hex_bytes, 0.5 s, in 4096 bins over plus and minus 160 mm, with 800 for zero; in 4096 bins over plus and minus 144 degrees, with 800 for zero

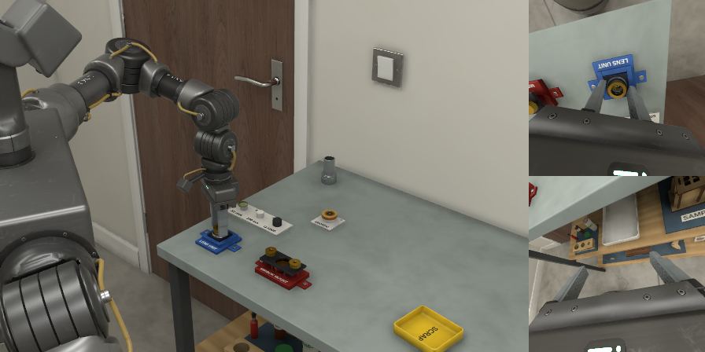R 77 932 897, 23 68 70, 79 29 -54, 110. L -116 837 1365, -1 100 0, -38 0 93, 38. Base. Camera 1699, -1 46 89, 100 2 0

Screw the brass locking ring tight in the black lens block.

8008008008008008000007FC7FF8057FF7FF887CE4800800800
